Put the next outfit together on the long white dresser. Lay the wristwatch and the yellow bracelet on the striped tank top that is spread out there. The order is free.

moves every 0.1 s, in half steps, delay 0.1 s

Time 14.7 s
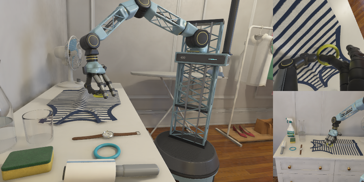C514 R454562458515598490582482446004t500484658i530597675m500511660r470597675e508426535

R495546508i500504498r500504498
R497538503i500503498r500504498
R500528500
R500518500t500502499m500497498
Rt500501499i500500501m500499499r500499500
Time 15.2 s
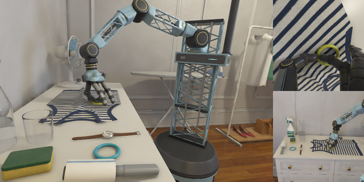C514 R453571460515598490582482446004t500484658i530601673m500511660r470602673e506432534

Rt500499500i500499501m500501500r500498501
Rr500499501
Rt500498500m500501500
Rt500498500m500502500
Rt500496500m500504500
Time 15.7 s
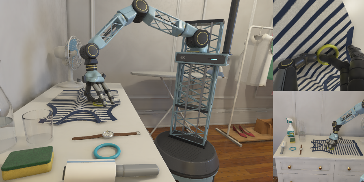C514 R453571460515598490582482446007t500483658i530600674m500513660r470600674e506432534

Rt500494500i500508495m500507500r500508496
Rt500494500i500515490m500507500r500515491
Ri500516489r500516489
Ri500514490m500503500r500514490
Ri500509493r500510492
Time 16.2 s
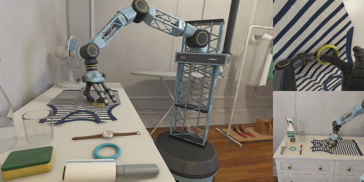C514 R453571460515598490582482446021t500477658i530617663m500521660r470618663e506432534

Ri500507495r500506495
Ri500505496r500502498
R500496500r500505496
hold
R500494500i500503498r500503497
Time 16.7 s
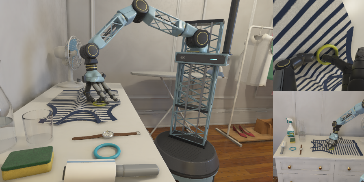C514 R453571460515598490582482446022t500476658i530622659m500521660r470624658e506432534

hold
Ri500502498
hold
hold
R502484499t500497500m500504500
R503468497t500493500m500507500
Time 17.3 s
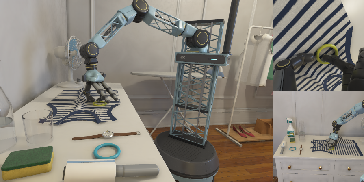C514 R453570460515598490582482446022t500476658i530625657m500522660r470625657e506431534

R506450487500504500500t500490501m500510500
R513444470501508502500t500491501m500509500
R523452441501512502500
R534468413503516501500t500497500
R542486398503518503500t500498499
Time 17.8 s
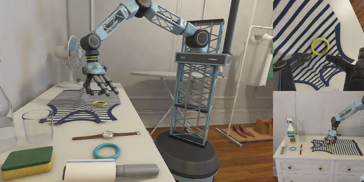C514 R457558451513599489578483440044t500465659i530625657m500533660r470625657e511423527

R542494393503518503500t500499499
R544498393503518503500
R544500393501516504500
R544500393501516504500
R543500395501518504500
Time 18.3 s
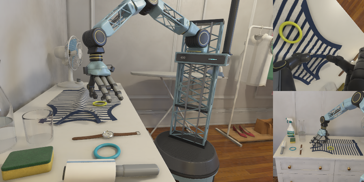C514 R468557422509599490567487427046t500464658i530625657m500534660r470625657e520426505

R542500393503518503500
R543500395503516503500
R540500400501516504500
R537500408501516504500
R535502415501518504500
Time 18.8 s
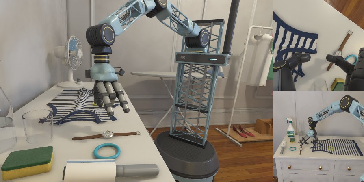C514 R478557394506600492555490417046t500464658i530625657m500534660r470625657e531436485

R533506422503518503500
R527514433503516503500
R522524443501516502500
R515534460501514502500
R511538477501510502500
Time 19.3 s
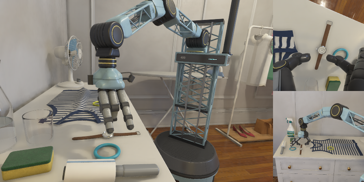C514 R485561376503600494541493409046t500464658i530625657m500534660r470625657e540451471

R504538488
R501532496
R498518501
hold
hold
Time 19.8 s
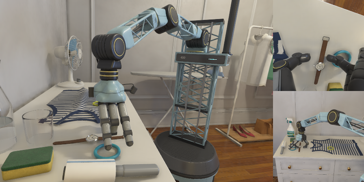C514 R486569374502600495538494408046t500464658i530625657m500534660r470625657e541457469

hold
R500500500
R497500497499506503500
R491500493498516507500
R483498487498524513500
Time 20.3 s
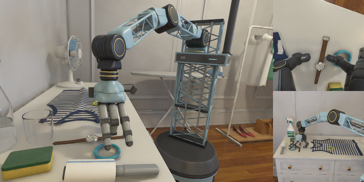C514 R486569373501600494535494407046t500464658i530625657m500534660r470625657e541456469

R472498480495530517500
R466500476496532518500
R463500475498532518500
R467500474499528515500
R473498478498520513500
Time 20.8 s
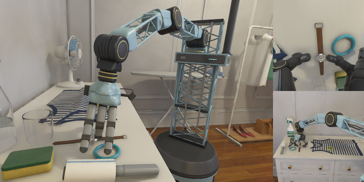C514 R477568368485599494509495400046t500464658i530625657m500534660r470625657e547464464

R483500487499512509500
hold
hold
hold
hold
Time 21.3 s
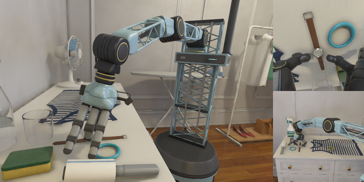C514 R474568366480598495501495400046t500464658i530625657m500534660r470625657e549469462

R498502501501500502500
R498506501
R498510501
R498510501498500501500
R500510500
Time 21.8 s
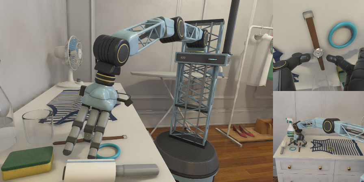C514 R473570366479598495501495400046t500464658i530625657m500534660r470625657e549471462

R500510500
R500512500
R500512500
R500510500
R500512500
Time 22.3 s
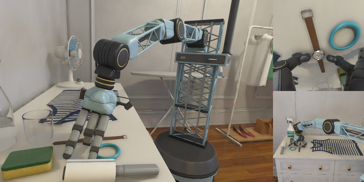C514 R473573366479598495501495400046t500464658i530625657m500534660r470625657e549473462

R500512500
R500498500
Rt500499502
hold
hold
